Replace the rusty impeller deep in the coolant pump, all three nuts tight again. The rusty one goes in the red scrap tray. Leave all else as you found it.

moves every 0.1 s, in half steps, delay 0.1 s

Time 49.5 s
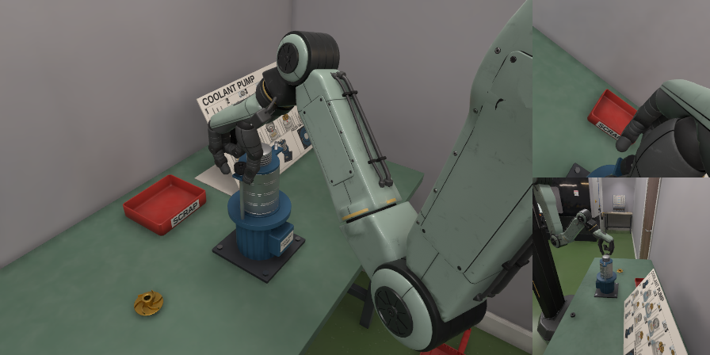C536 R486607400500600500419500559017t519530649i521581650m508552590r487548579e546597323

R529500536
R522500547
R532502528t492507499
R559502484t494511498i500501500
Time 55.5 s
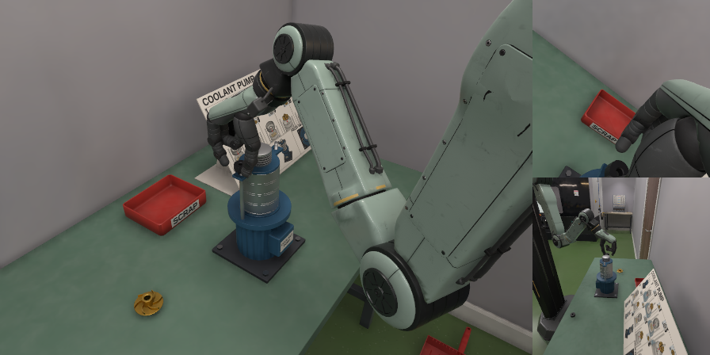C536 R488607404500600500419500559021t522527649i520581650m508552590r487548579e545597326

Rt499501500
R500502500
Rt501500500
Rt501500500
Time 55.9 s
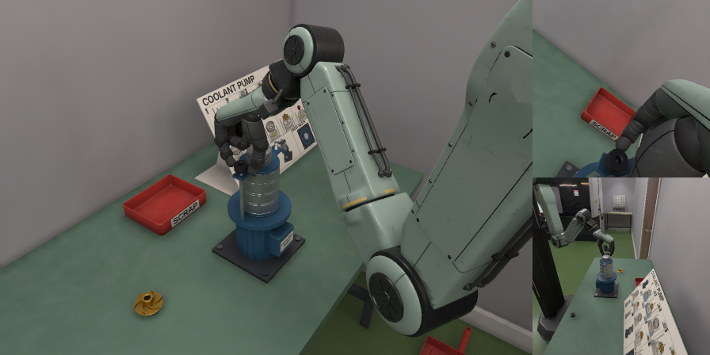C536 R490607404500600500419500559018t519530649i520582650m508552590r487548579e546597325

R502498499t501504500i500497500
Rt500504500i500496500
Rt500504500i500496500
Rt500504500i500495500
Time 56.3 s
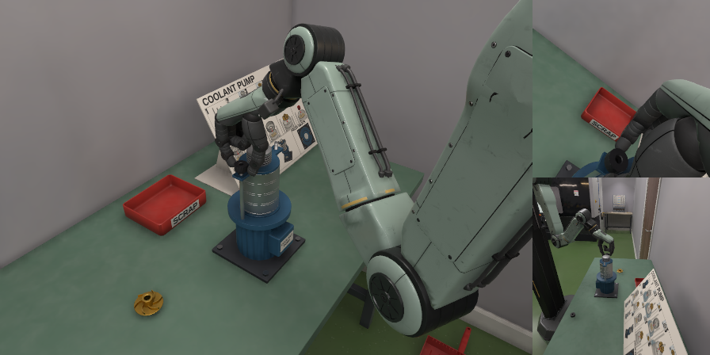C536 R490606404500600500419500559013t519534649i521579650m508552590r487548579e546597325

Rt500504500i500501500
Rt501500500i500499500
R502496499t501508497i501490497m500500498r500500498
R499494498t502516495i503481494m500499496r500500496
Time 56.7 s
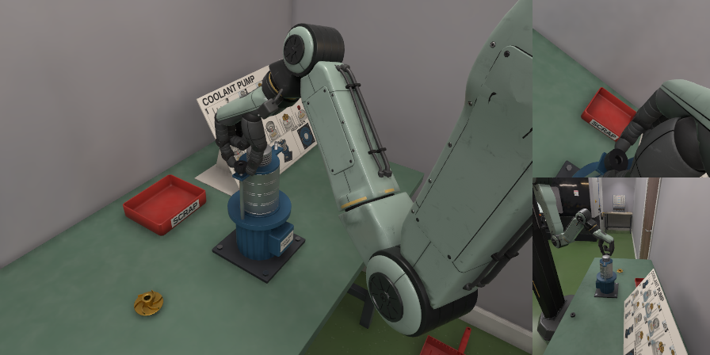C536 R490606404500600500419500558011t520535649i521579650m508552590r487548579e546597325

R499494498500478500500t502521493i504476492
R500496500500444500500i504478493m500500496r500500496
R501496502500434500500m500500496r500500497
R501494502498460501500r500500497
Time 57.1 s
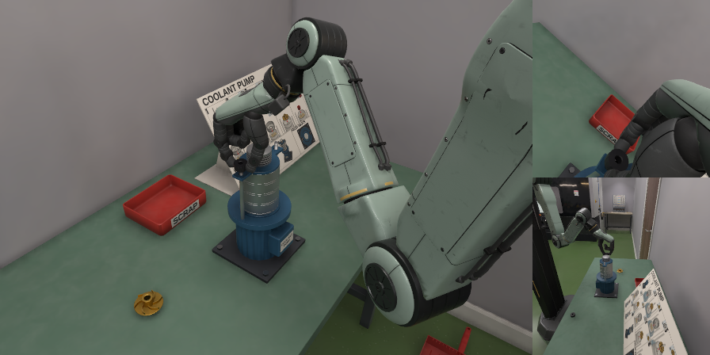C536 R490605404500600501406500535008t519537648i522577650m508552585r487549575e545596332

R500490500497488500500m500500496r500501497
R500486497m501500496r500501497
R500484497
R500482500i502479493m500500496r500501497
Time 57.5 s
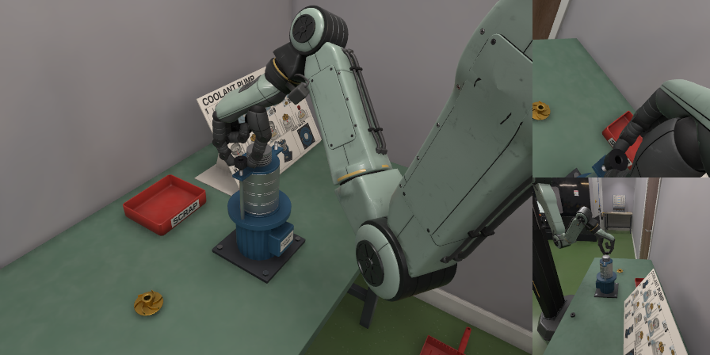C536 R490603403500600500403500524008t519537648i522576650m508552581r487549571e544595335

R500484503500500500500
R498492501
Rt504520494m500502499r500502499
hold
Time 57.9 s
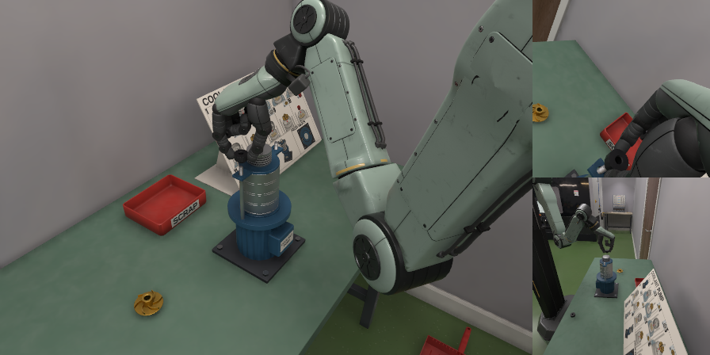C536 R490601404500600500403500524008t519537648i521576650m508552577r487550568e543595337

hold
R482500499500504500500
R462502500500510500500
R443506499500510500500
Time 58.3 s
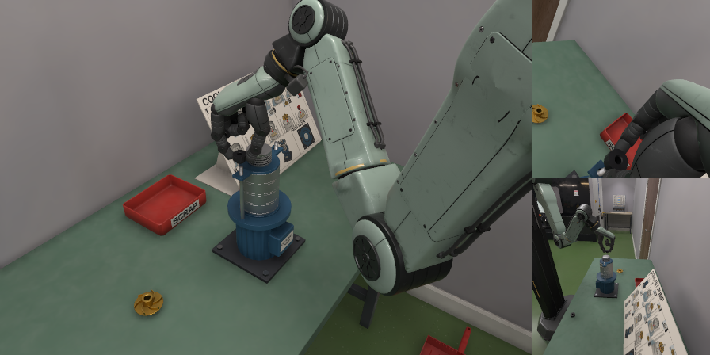C536 R488600403500600500403500525009t520537648i521576650m508554576r487552568e543594336

R429510497500510500500
R419518498501512502500
R413526497501512502500
R413538497501510502500
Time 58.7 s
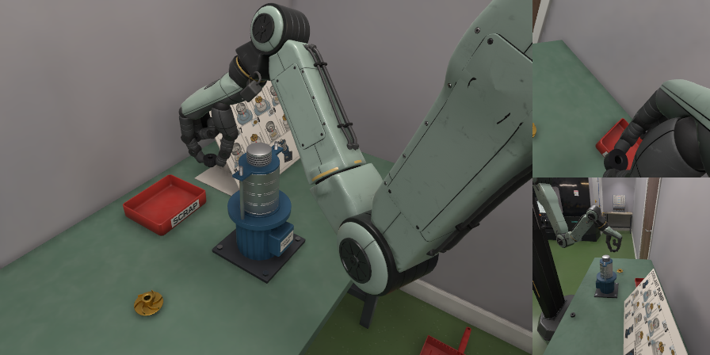C536 R473603403500600499406501533009t520537648i521576650m508554576r487552568e538594336

R418550499501510502500
R426564497501510502500
R436572497501510502500
R448580498502512503500
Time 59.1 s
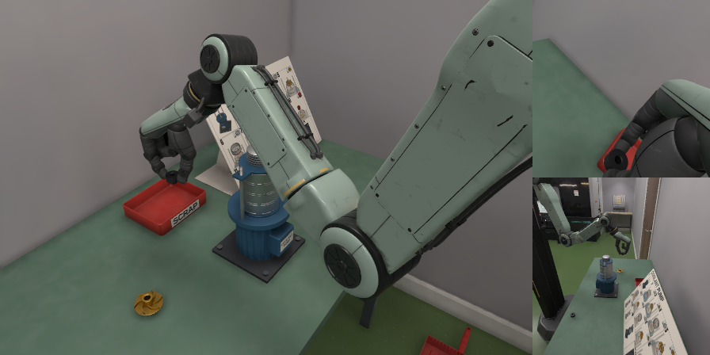C536 R455614403501600499409501540009t520537648i521576650m508554576r487552568e533593335

R456586499502512503500
R465592497501510502500
R472594497501510502500
R479598499502512503500
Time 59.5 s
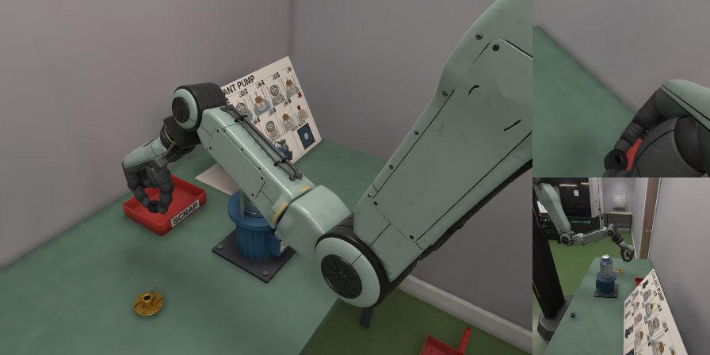C536 R445633402501600499412501548009t520537648i521576650m508554576r487552568e531594332

R487598500504512502500
R493592501501510502500
R496584501501510502500
R497572500501508502500
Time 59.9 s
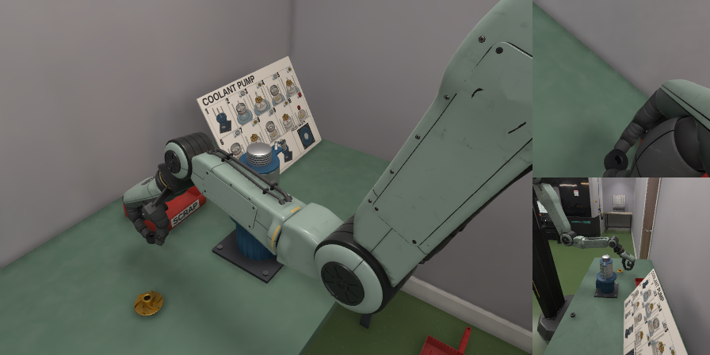C536 R441654402501600499416501555009t520537648i521576650m508554576r487552568e531594331

R502560499501506502500
R503542500
R502528499
R500514500
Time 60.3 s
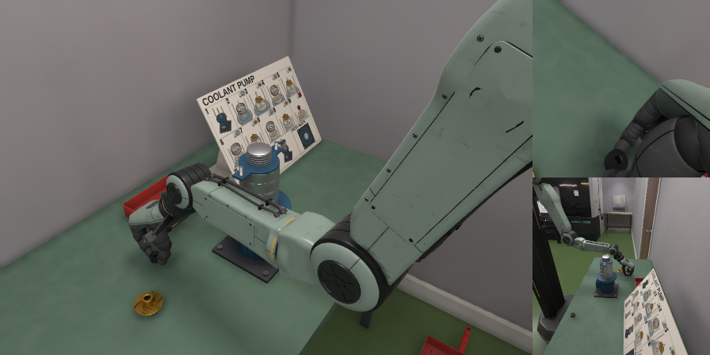C536 R441668402500600499419500559009t520537648i521576650m508554576r487552568e530593331

hold
hold
hold
R502502499t501510497i502489497
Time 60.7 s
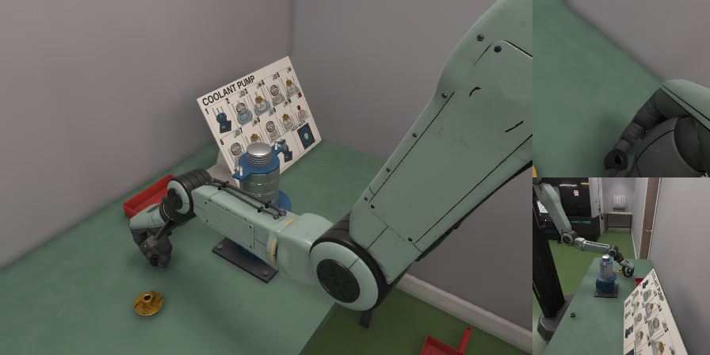C536 R440669402500600500419500559009t520537648i521576650m508554576r487552568e530593331

Rt499500500i500499500
R500502500t500499500i500501500
hold
Rt501500500i500501500
R500500500t501499500
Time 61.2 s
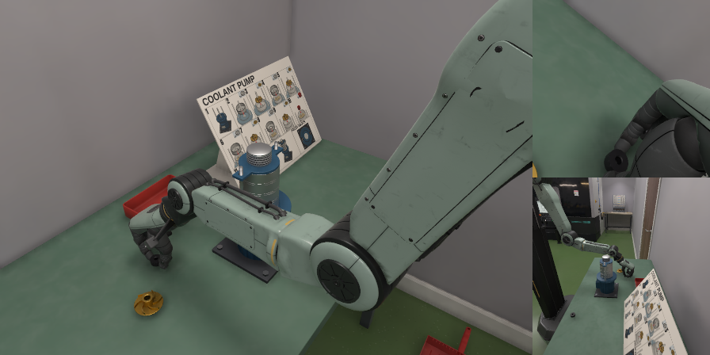C536 R440669402500600500419500559012t520534648i521578650m508554576r487552568e530593331

R500484500t500497500i499503500
R500468500
R500456500m500500501r500499501
R500456500t500499500i500501500m500499506r500498505
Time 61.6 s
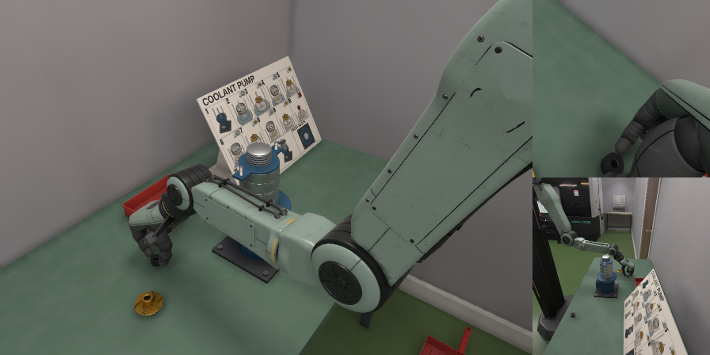C536 R441665402500600500419500559016t520532648i520581650m508554576r487552568e531594330

R498472501t500499500m500500507r500499506
Ri500501500m500497506r500499506
Rm500498505r500499506
R500500500m500499505r500498505
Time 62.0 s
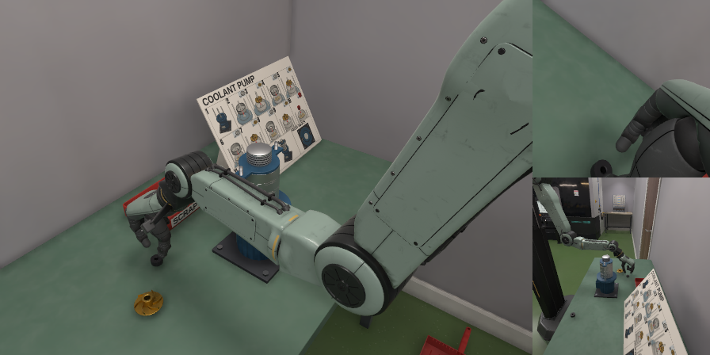C536 R441660402500600500419500559017t520531648i520582650m508552584r487550574e531594330

Rm500502503r500499504
Rt499495502i500506502m499502507r500499502
Rt499482503i502519503m499503524
Rt500468501i505532501m497525550
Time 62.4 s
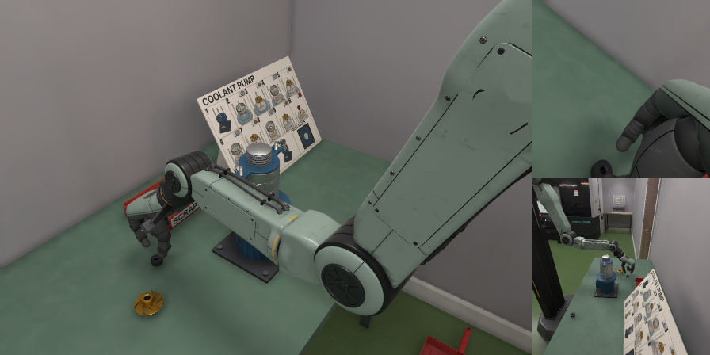C536 R441660402500600500419500559019t520530649i520584650m508552588r487549579e531594330

Rt501464498i509534498m497564555
Rt501473496i507524496m501563536
Ri506512497m503548512
Rm503521500
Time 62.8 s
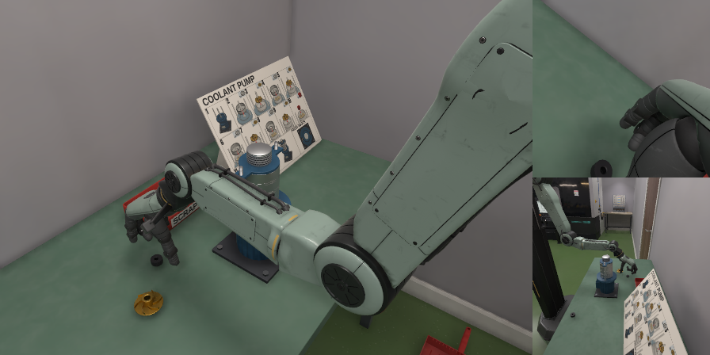C536 R441660402500600500419500559102t520492649i528621650m505605650r487548579e531594330

hold
Rt500501501i500499501m500501500
R500490500t500509501i500493501m500494500
R501474502t500513501i500489501m500491500
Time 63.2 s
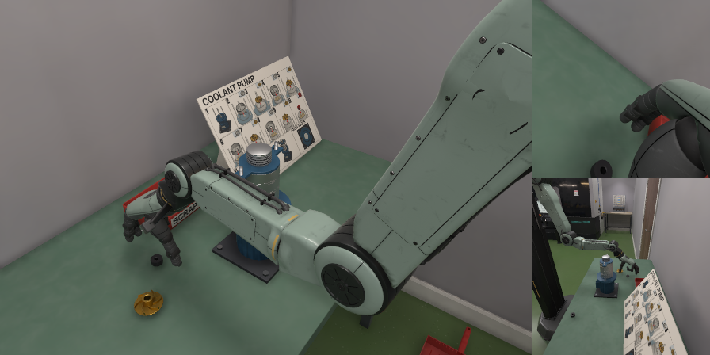C536 R441660402500600500419500559115t520487647i531626649m508625650r487548579e531594330

R503456500t500514501i500489500m500489500
R503442500t499512500m500489500
R506428501t499511500i500495499m500489500
R510416503t500511500i500493500m500489500
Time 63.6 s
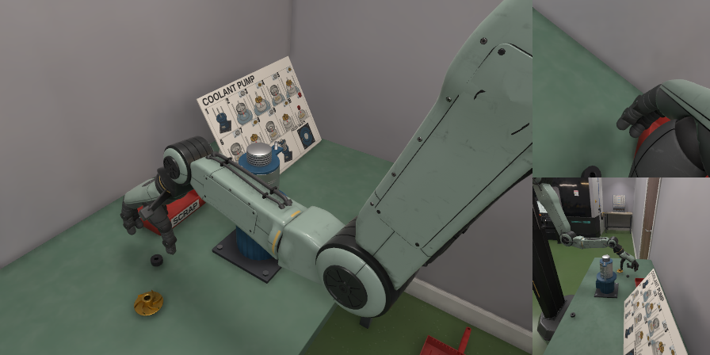C536 R441650402500600500419500559090t520503649i530612650m508613650r487548579e531594330

R517410505t500506500i500490500m500489500
R522406505t500504500i500489500m500489500
R531406506t500503500i500490500m500495500
R539408510t500503500i500496500m500496500
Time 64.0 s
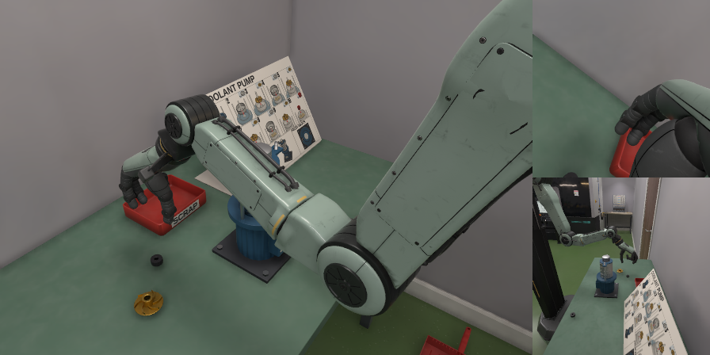C536 R445628403499600500419499559066t519513649i530600650m508597650r487548579e532594331

R547414511t500503500i500497500
R557420514m500498500
R566428516t501510499i500494499m500494499r500500498
R575438517t501500500i500499500m501500500r500500501
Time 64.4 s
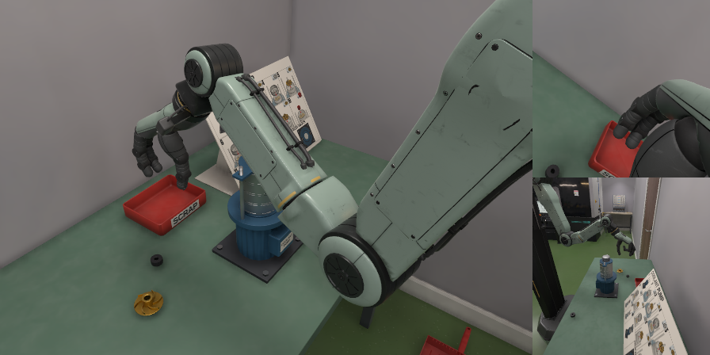C536 R455611405499600500419499559061t519516649i530596650m508595650r487548579e533594333

R582448520t500499500m500501500r500500501
R589460522
R593470524
R594478522m500501500
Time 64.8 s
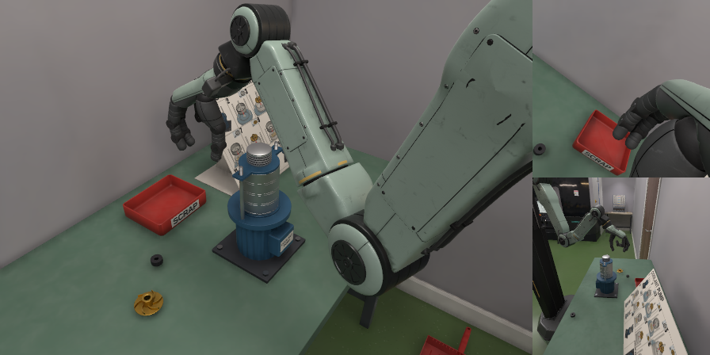C536 R473599410499600500419499559058t520517649i530595650m508594650r487548580e537594337

R594488522
R591498522
R569518517
R537540509
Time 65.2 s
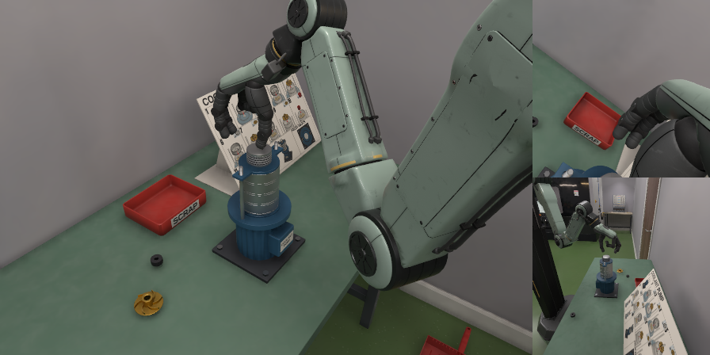C536 R495597415499600500419499559059t520517649i530595650m508595650r487548580e544594337

R514548502
R503540500
R500524500
hold
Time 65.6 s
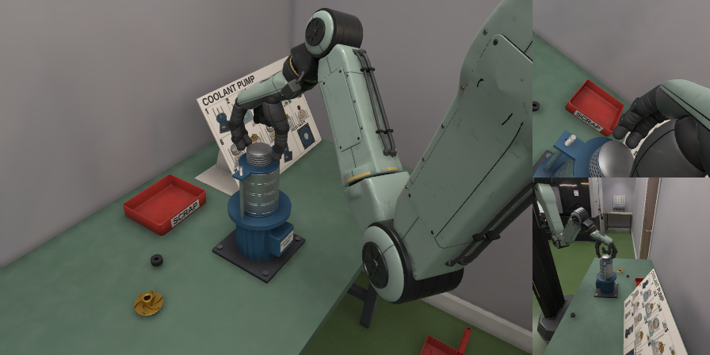C536 R498606415500600499419500559059t520517649i530595650m508595650r487548580e546596333

hold
R500500500
hold
R500502500t500504500i500496500m500496500
R500504500t500505500i500495500m500495500
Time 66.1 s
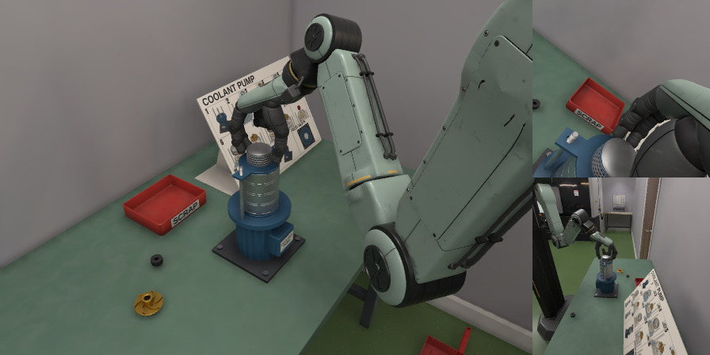C536 R498606415500600500419500559059t520517649i530595650m508595650r487548580e546596333

Rt500505500i500495500
Rt500504500i500495500m500495500
Rt500504500i500495500m500495500
Ri500499500m500495500
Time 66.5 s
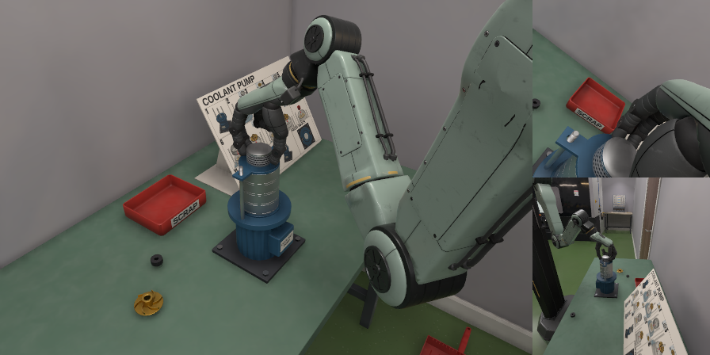C536 R498607415500600500419500559049t520522649i530590650m508590650r487548580e546596332

Rt500499500m501500500
Rt500509499i500494499m500496499r500500498
Rt501519496i499489498m500492497r500500496
Rt502525494i499486497m499488496
R500498500r500500496
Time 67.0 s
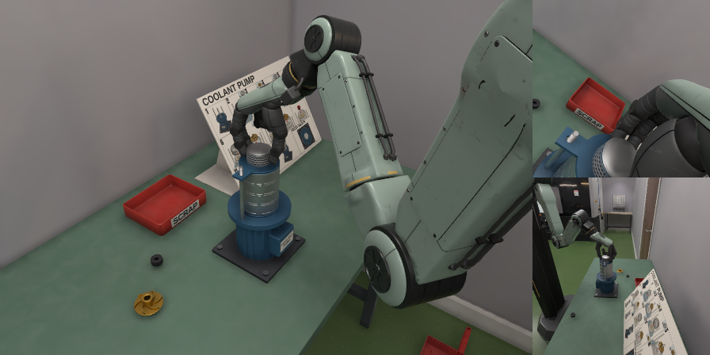C536 R498607415500600500419500559042t520525648i531587650m508587649r487548577e546596332

R500492500t502524494i499485497m500487496r500500497
R500484500r500500497
R499476498m500488497r500500497
R499468498i498486497r500501497
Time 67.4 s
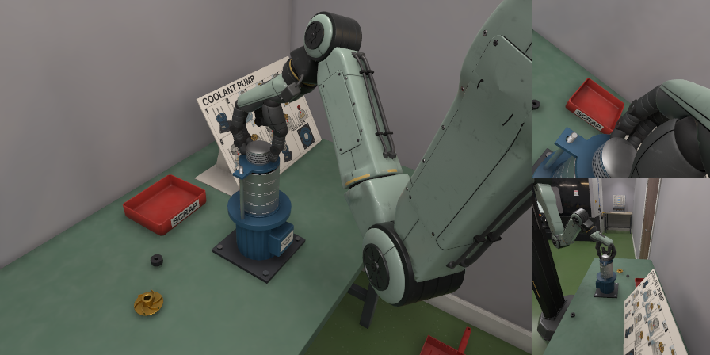C536 R498604415500600500419500559042t520525648i532587650m508586649r487548573e546595334

R500456500
R502464499t502525494r500501497
R502484499
R500496500
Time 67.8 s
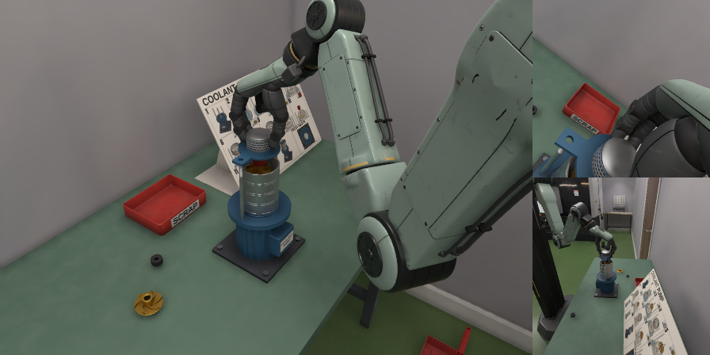C536 R498598415500600500419500559042t519525648i531587650m508586650r487550569e545594337

Rr500501498
hold
R505498509
R515498526r499501500
R525498544
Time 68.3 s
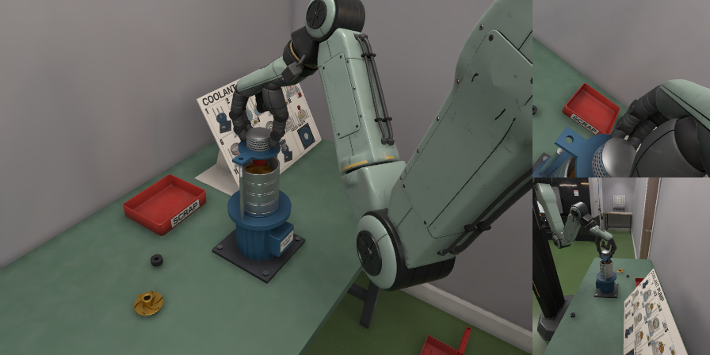C536 R499598417500600500419500559042t519525648i531587650m508586650r487551567e545594339

R531498559
R537498570
R542498579
R546500584
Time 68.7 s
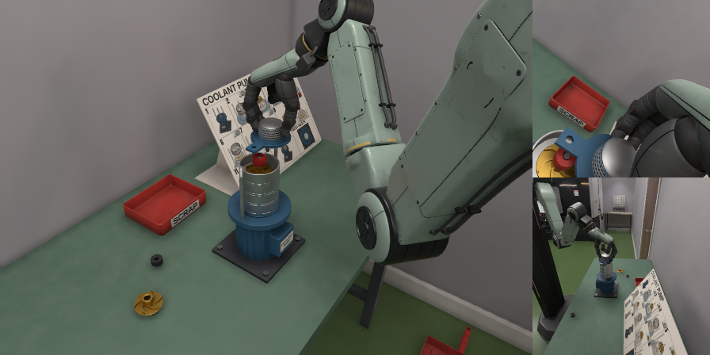C536 R507598431500600499419500558042t519525648i531587650m508586650r486551568e546590350

R547508585
R544522582
R542536579
R536552568
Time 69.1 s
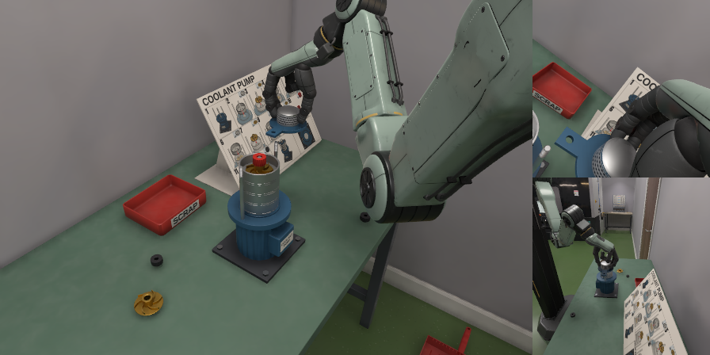C536 R517602450500600499419500558042t519525648i531587650m508586650r486551568e550584362

R530566558
R523578543
R515588529
R509594518
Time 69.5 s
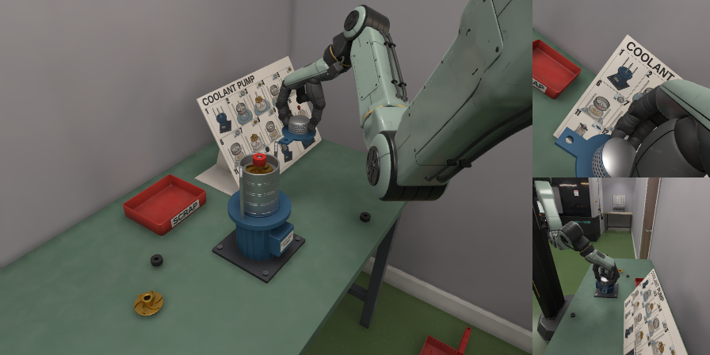C536 R523618462500600499419501558042t519525648i531587650m508586650r486551568e552582365

R506596508t503525494
R501596502
R499598498
R499594498
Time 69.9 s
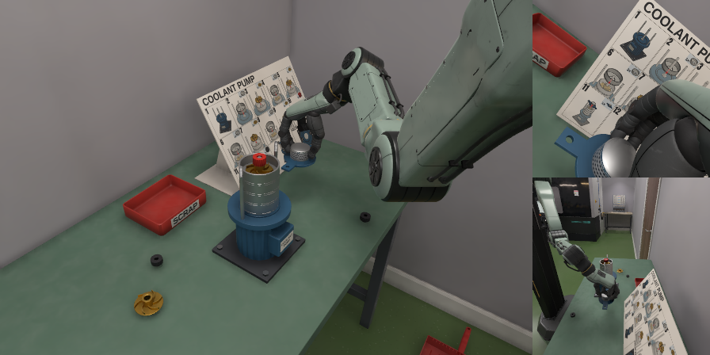C536 R524637464500600499419500558042t520525648i531587650m508586650r486551568e552582365

R499588498
R500576497
R499564496
R498546497
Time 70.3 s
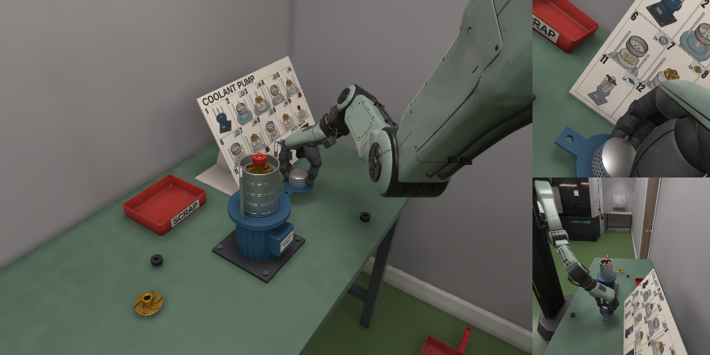C536 R525659464500600499419500559042t520525649i531587650m508586650r486551568e553581368

R498532497
R499518498
hold
hold
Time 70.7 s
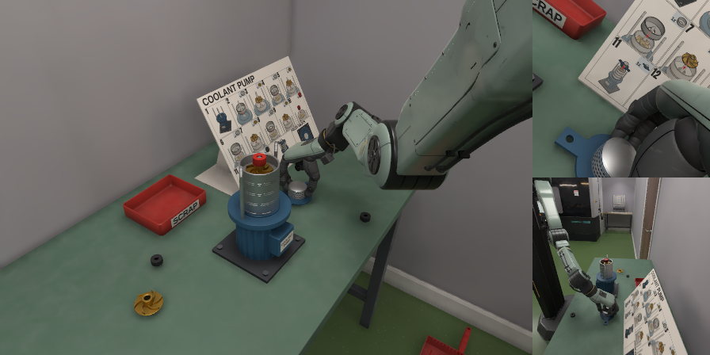C536 R524666464500600500419500559042t520525649i531587650m508586650r486551568e552580369

hold
R500500500t502518497i498490498m500492498
R500502500t500505499i499497499m500498499
Rt500499500i500501500m500501500
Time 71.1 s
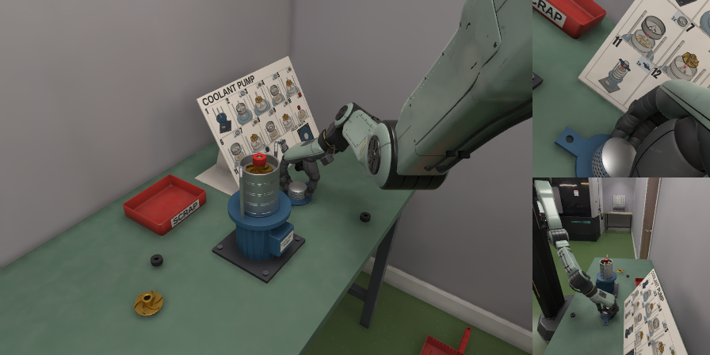C536 R524666464500600500419500559042t520525649i531587650m508586650r486551568e552580369

hold
Ri500501500m500501500
R500498500t500499500i500501500m500501500
R500484500t500497500i500503500m500504500
R500468500t500495500i500505500m500506500r500499504
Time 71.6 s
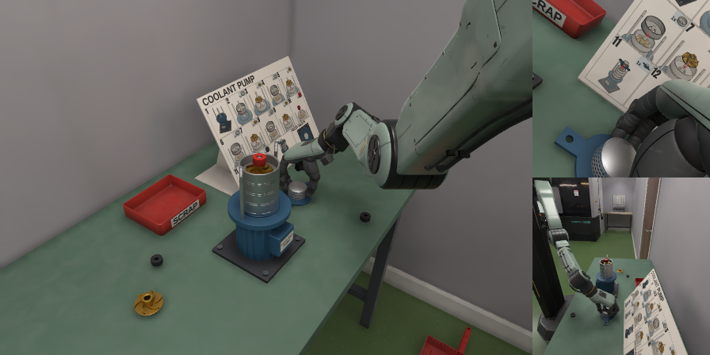C536 R524664464500600500419500559048t520522649i531590650m508589650r486551568e552580368

R499450498500504500500r500499506
R498436497500510500500t499498500i499502500r501499506
R499422496500514500500r501499506
R498416494500518500500r501499506
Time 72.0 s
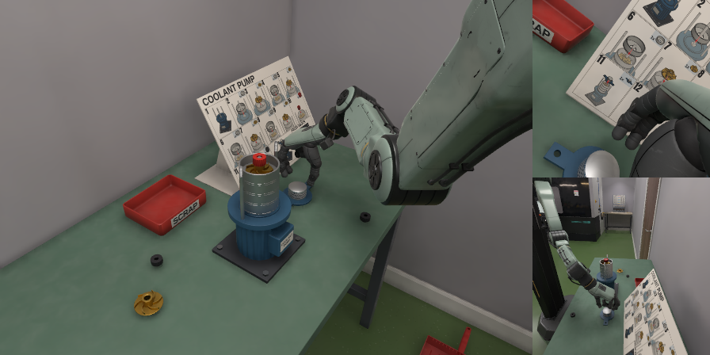C536 R524650463500600501423499564056t520518649i531593650m508594650r487550575e552584362

R494410489499522498500r500499505
R489404483497524500500r500499503
R483404475498524501500
R481406469500524500500
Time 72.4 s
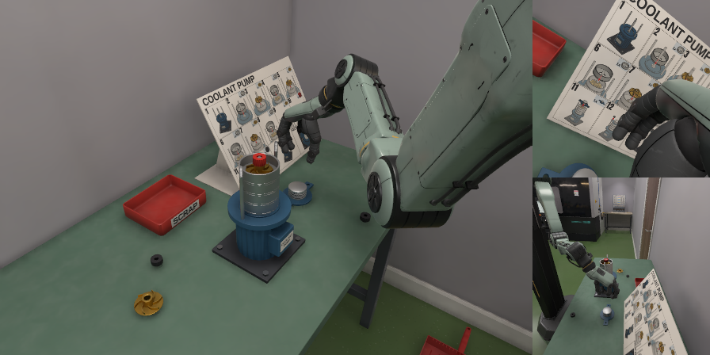C536 R522629460500600501436499577056t519518649i531593650m508594650r487548580e550588355

R478412459497524500500
R473416450497524500500
R466424440497524500500
R462436433497524500500
